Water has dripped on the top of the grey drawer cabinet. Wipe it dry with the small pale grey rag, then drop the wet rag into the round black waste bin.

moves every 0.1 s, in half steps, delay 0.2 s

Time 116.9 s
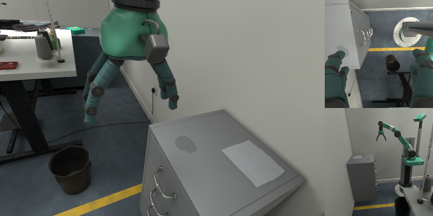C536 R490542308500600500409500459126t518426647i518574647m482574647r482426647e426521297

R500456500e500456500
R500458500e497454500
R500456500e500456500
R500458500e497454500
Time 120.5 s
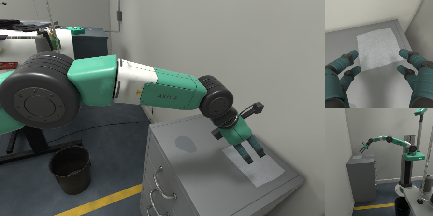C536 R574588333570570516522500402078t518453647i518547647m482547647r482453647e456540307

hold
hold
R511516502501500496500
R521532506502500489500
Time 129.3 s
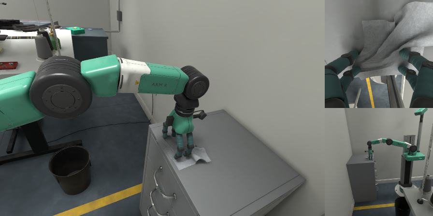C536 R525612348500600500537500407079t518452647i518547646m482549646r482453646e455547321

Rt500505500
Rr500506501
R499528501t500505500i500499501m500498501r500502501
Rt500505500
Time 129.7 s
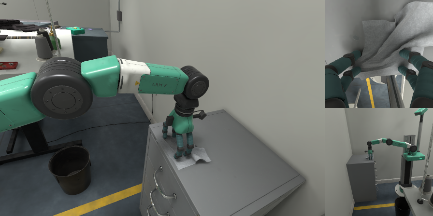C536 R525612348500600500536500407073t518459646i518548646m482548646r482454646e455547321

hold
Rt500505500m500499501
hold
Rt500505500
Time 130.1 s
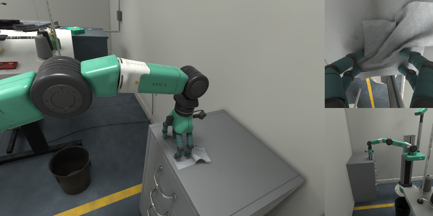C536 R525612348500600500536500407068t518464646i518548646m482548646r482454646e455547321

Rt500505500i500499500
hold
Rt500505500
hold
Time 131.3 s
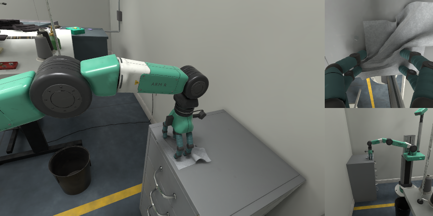C536 R525612348500600500536500407060t518471646i518547646m482549646r482455646e455547321

Rt500509498i500484499m500482499r500520498
Rt500508499i500487498m500485498r500515498
Rt500508500i500489499m500487499r500512499
Rt500507499i500490499m500489499r500509499
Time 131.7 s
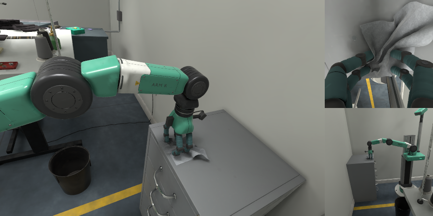C536 R525612348500600499536499407027t518485643i518528644m482530644r482475644e455547321

Rt500507499i500492499m500491499r500508499
Rt500506499i500492499m500493499r500507499
Rt500506500i500493500m500494500r500506500
Rt500505500r500505500
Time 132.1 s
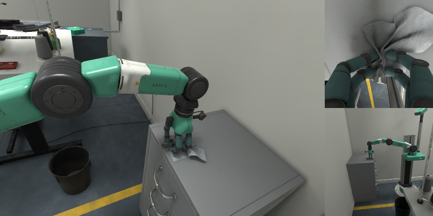C536 R525613348500600500536500407009t518494642i518519642m482518642r482486642e455547321

Rt500507498i500490498m500492499r500508498
Rt500508497i500488497m500491498r500509497
Rt500508497i500488497r500509497
Rt500509497m500493498
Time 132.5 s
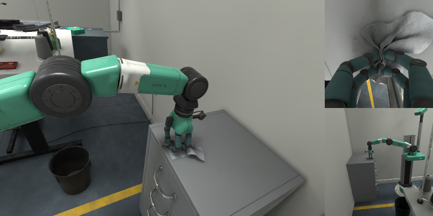C536 R525613348500600500537500407002t518497642i518516642m482512642r482491642e455547321

Ri500488497
Rt500509497i500487497m500492498r500508497
Rm500491497
R501522501499500501500t500510496i500486496
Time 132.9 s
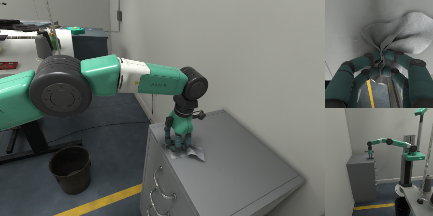C536 R525613349501600500537500407001t518498643i518516643m482511642r482493642e454546321

R509518511500500497500r500509497
R519512523504498493500i500485496m500491497r500509496
R525508531505496488500t500510496i500485495m500490497
R525504534508496486500i500484495r500510496
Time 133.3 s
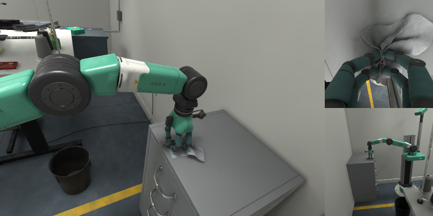C536 R526612350503600501537499407001t518499643i518516643m482511642r482493642e454546321

R523502534508496486500t500511495m500489496
R521500536508496486500t500511494i500483494
R516500542507496487500t500512494m500488496r500511495
R507500542504494490500
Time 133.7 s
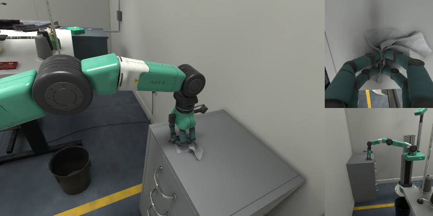C536 R531612356513599505539500408000t518499645i518515645m482511643r482493642e454547323

R490502537501494499500
R476502529499494504500t500513494i500482493r500512495
R466504525498494509500
R464504524498494509500m500487495
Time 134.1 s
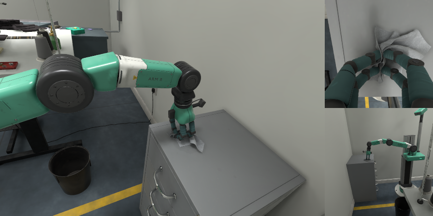C536 R531611363517598508543500410000t518499645i518515645m482511643r482493643e453548326

R466504528496494507500t500513493
R465502533496494507500i500481492r500513494
R466494534497494506500
R464478530499494504500
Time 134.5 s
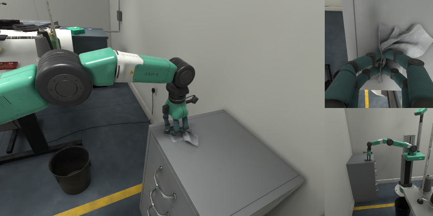C536 R525612369512599506546500411000t518500645i518516645m482511644r482494643e451546329

R468446520499494501500m500486494
R472420507
R475408501500496500500
R475412501
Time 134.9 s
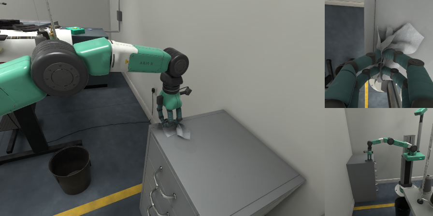C536 R518605374509599505550500413000t518500645i518516645m482511644r482494643e447543333

R479426502
R486446501
R492472500
R497490500
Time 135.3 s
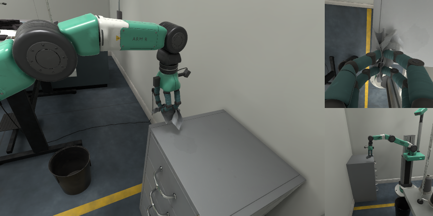C536 R513588374509599505551500414000t518500645i518516645m482511644r482494643e443533332

hold
hold
hold
hold
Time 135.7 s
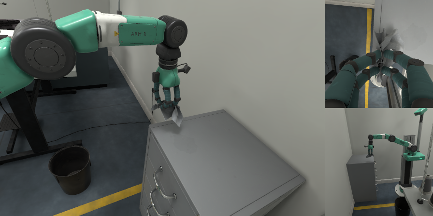C536 R513586374509599505551500414000t518500645i518516645m482511644r482494643e443533332

hold
hold
R479502505500496500500
R454506512500492500500
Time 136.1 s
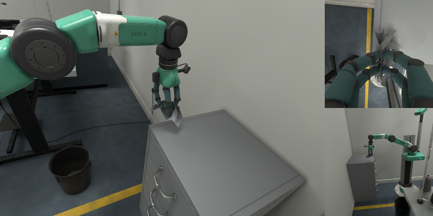C536 R513586374509599505551500414000t518500645i518516645m482511644r482494643e443533332

R424506520500490500500
R406510525500488500500
R395510528500486500500
R389512529500484500500
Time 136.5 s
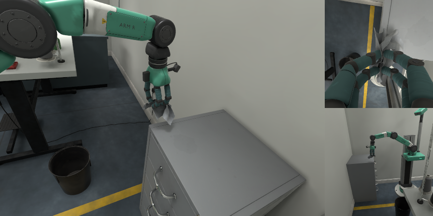C536 R502587377509599506556500417000t518500645i518516645m482511644r482494643e436522331

R387520529501482501500
R389528529500480503500
R394536527499482501500
R399548527499482501500
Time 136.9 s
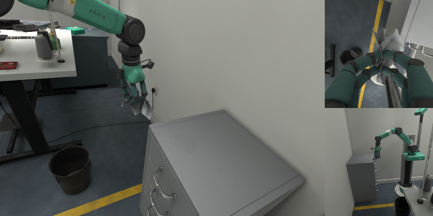C536 R480590383508599507565500424000t518500645i518516645m482511644r482494643e421508331

R403560525499482501500
R410568524499482501500
R416576523499484501500
R422584520500484503500
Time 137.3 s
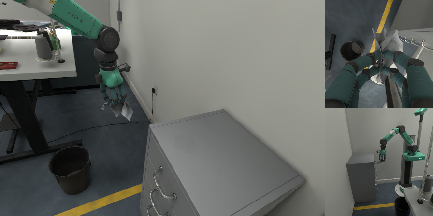C536 R460601388507600507574500433000t518500645i518516645m482511644r482494643e411503334

R426590519500484503500
R431590518497486503500
R433594517497486503500
R437594518499486501500
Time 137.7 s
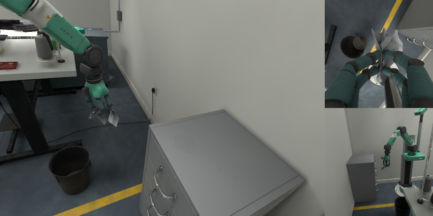C536 R444618392505600507581500442000t518500645i518516645m482511644r482494643e407505340

R436596517499484501500
R434594518499484501500
R434594518499484501500
R433594517499486501500
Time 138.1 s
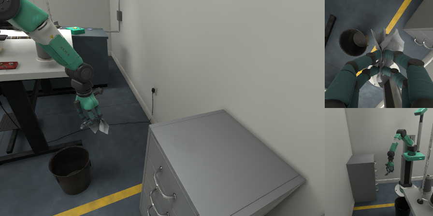C536 R430637396503600505587500450000t518500645i518516645m482511644r482494643e406514351

R436594517499486501500
R436594517499484501500
R434596518499484501500
R434594518499484501500
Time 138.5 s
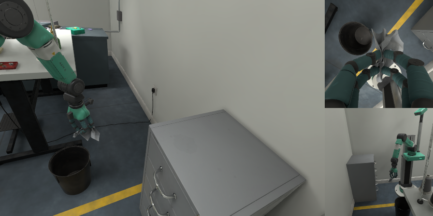C536 R417656399502600504592500460000t518500645i518516645m482511644r482494643e402525363

R434594518499484501500
R434594518500484500500
R434596518499484499500
R434594518497484500500t500513493
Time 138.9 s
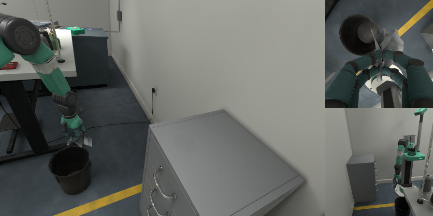C536 R404676403501600503596500470000t518500645i518516645m482511644r482494643e396541373

R436594517499484501500
R436594517499484501500
R438590517499484501500i500480492
R444580516500486500500
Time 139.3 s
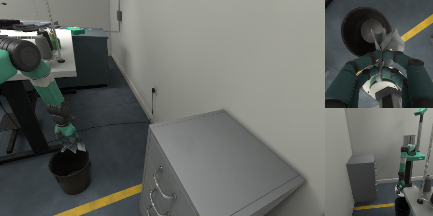C536 R390695407500600501598500481000t519500645i518516645m482511644r482494643e387559381

R457564512500490500500
R468544508500492500500
R483522504
R493508502
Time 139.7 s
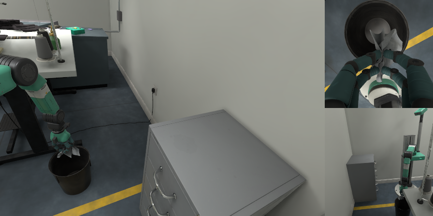C536 R380710410500600500599500490000t519500646i518516645m482511644r482494643e378575384

hold
R500500500
hold
hold
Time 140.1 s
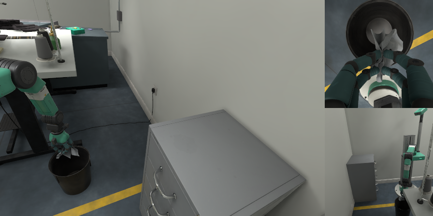C536 R378712410500600500600500491000t519500646i518516645m482511644r482494643e376578384

hold
hold
hold
hold
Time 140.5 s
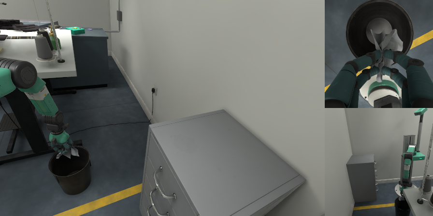C536 R379712410500600500600500491000t519500646i518516645m482511644r482494643e376578384

hold
hold
hold
Rt500511494i500482493m500488495r500511495
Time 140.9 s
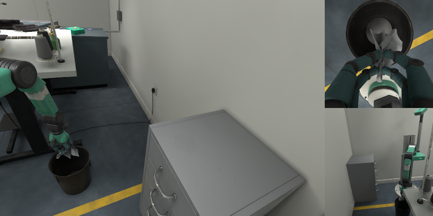C536 R379712410500600500600500491000t519500646i518516645m482511644r482494643e376578384

Rt500494500i500496498m500502500r500496500
Rt500471502i500515501m500520503r500476503
Rt500467501i500525501m500529503r500466503
Rt500471500i500525502m500526502
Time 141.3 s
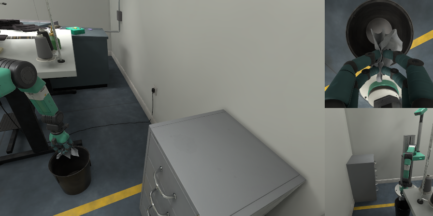C536 R379712410500600500600500491003t519496646i518515645m482512644r482491644e376578384

Rt500483499
Ri500506500
Rt500497500m500502500
R500492497t500492500i500508500m500508500r500491500
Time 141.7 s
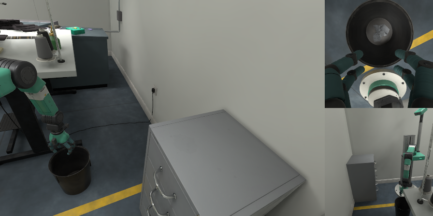C536 R379712410500600500600500491063t519461647i518540647m482540647r482460647e376578384

R500474489t500480500i500520500m500520500r500480500
R499450480
R497430473
R497418468
